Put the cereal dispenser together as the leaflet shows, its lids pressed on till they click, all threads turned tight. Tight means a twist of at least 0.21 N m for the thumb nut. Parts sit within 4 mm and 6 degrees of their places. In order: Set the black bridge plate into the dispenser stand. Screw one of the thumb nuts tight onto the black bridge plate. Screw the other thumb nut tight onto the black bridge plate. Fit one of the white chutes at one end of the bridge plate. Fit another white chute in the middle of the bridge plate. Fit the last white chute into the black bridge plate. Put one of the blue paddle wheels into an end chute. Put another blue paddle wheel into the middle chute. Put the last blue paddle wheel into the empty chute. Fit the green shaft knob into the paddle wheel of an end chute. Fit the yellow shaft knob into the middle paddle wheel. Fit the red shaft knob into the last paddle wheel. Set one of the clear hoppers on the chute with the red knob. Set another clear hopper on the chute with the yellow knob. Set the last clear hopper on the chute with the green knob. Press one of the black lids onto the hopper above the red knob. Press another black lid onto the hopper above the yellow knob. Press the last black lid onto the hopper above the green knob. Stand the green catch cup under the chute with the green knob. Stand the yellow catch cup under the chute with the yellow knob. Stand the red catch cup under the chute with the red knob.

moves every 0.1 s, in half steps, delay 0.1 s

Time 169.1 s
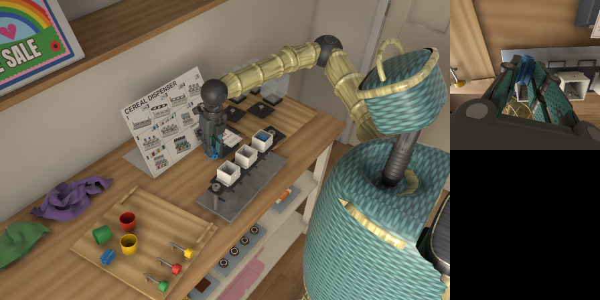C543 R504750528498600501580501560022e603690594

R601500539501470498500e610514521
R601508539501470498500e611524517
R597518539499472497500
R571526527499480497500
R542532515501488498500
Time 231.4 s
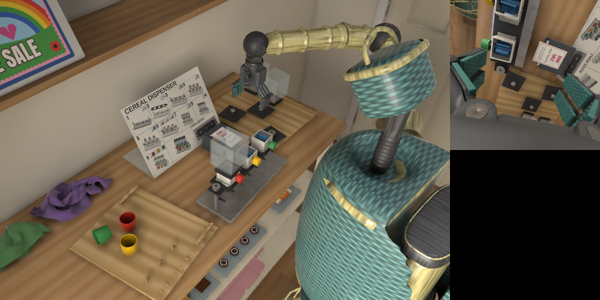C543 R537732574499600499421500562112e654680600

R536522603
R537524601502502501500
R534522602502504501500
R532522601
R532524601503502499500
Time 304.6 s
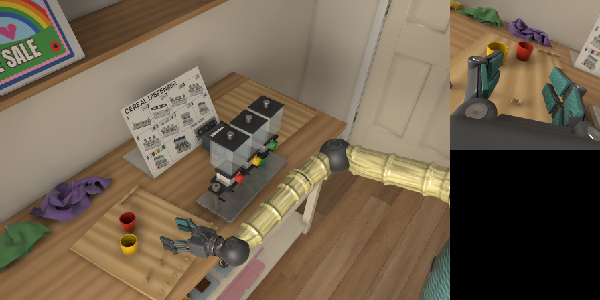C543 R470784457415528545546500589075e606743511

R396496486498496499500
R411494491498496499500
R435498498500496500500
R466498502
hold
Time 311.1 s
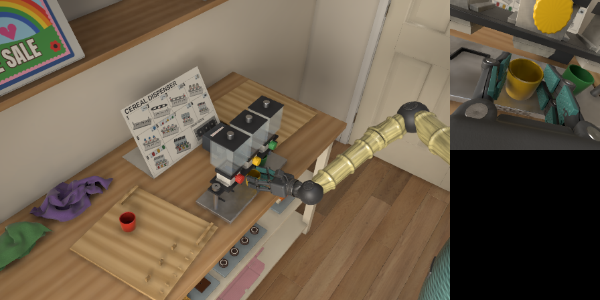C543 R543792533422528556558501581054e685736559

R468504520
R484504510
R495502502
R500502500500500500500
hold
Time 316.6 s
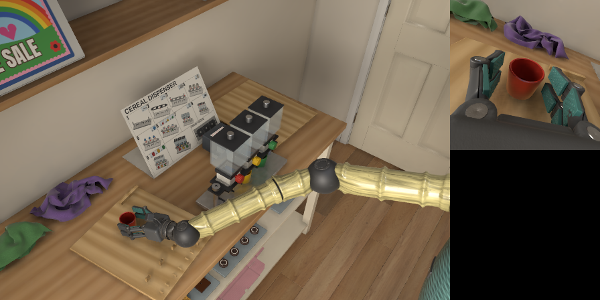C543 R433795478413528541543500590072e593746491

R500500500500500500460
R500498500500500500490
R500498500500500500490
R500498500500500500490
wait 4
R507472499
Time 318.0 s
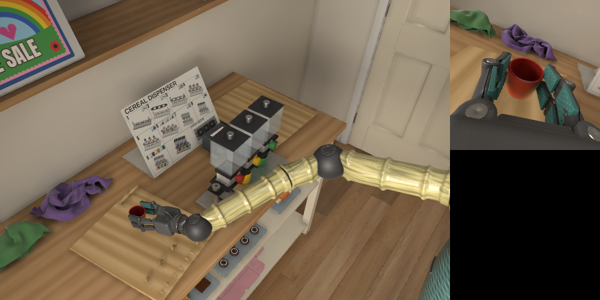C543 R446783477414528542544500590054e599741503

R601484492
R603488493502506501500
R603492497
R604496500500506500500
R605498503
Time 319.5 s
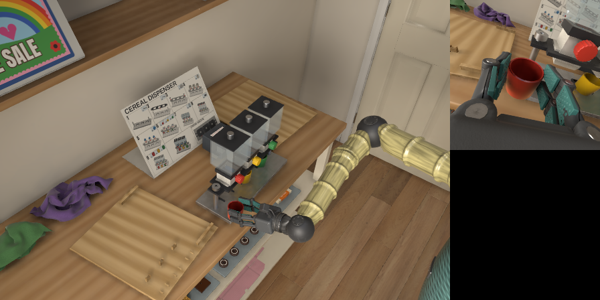C543 R529783484419528552555501584054e647742545

R570530562502506501500
R548530558
R524526549500504500500
R508516526
R501506507
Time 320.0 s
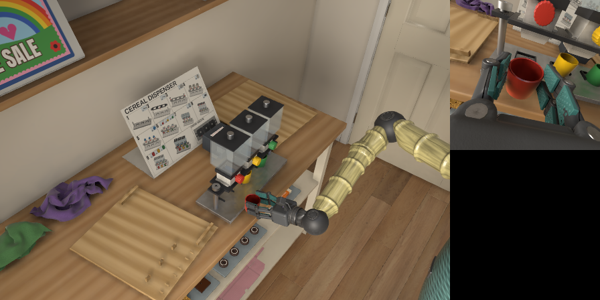C543 R542790498421527555558501582054e665742553

hold
hold
R481502513e498502499
R461504526e494498499
R448506535e488498497
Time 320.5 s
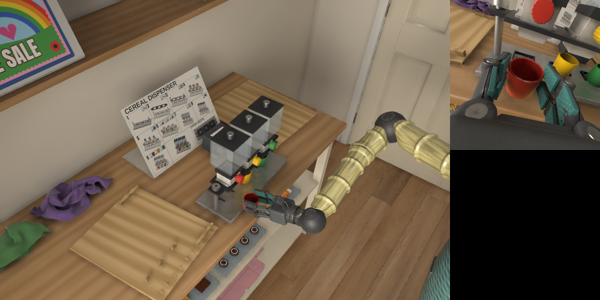C543 R539791501421527555558501582054e665743553

R445506538
R447506537
R454502532
R458500529
R461500526
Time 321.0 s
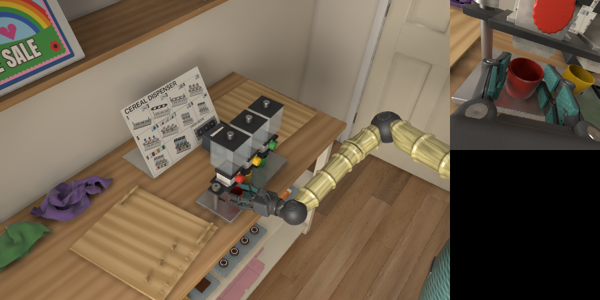C543 R526792510422527556558501582054e661742552

R468504520
R479506512
R490504507
hold
hold
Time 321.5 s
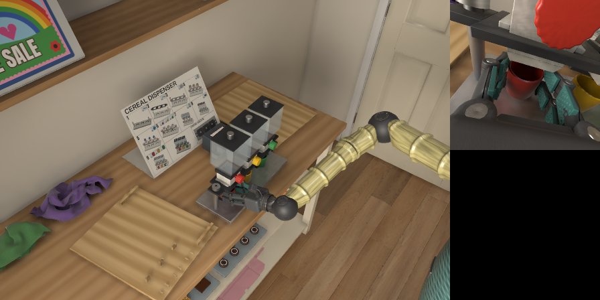C543 R520793514421528555558501582054e658741551

R500502500500500500518
hold
hold
hold
R504498497
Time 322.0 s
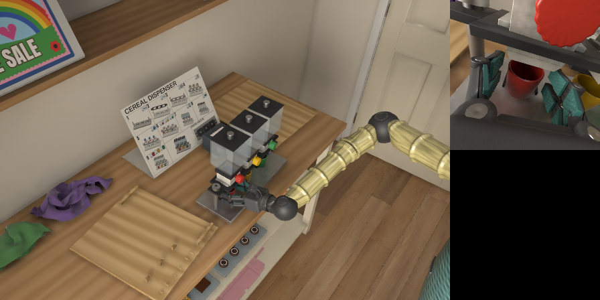C543 R520794515421528555558501582072e658741551

R518500486
R537500473
R556500460
R567498452
R569498451
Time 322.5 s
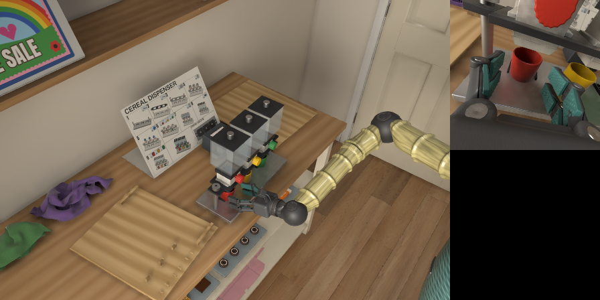C543 R529794508421528555558501582072e661742552

R569498453e524514505
R555500462e519516502
R538500471
R518500486
R504500495
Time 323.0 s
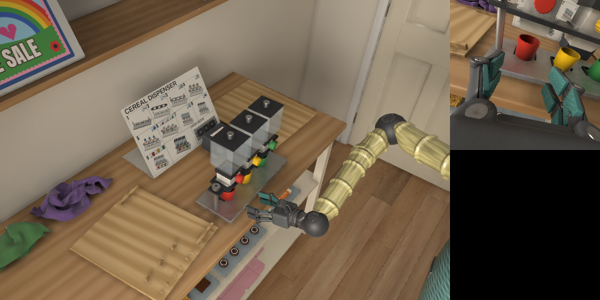C543 R544793498421528555557501582072e666745553

hold
hold
hold
hold
hold
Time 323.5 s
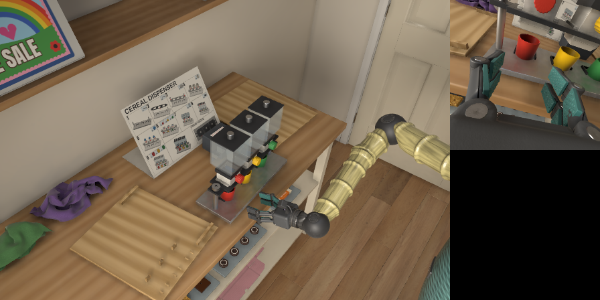C543 R544794498421528555558501582072e666745553

hold
hold
hold
hold
hold
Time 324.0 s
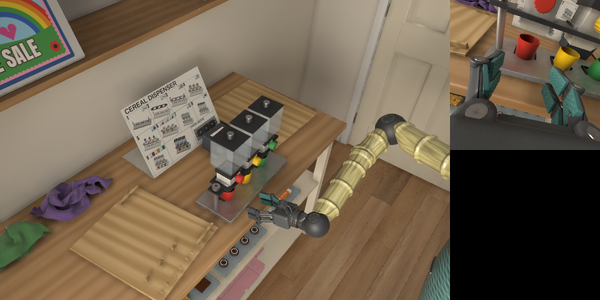C543 R544794498421528555558501582072e666745553

done
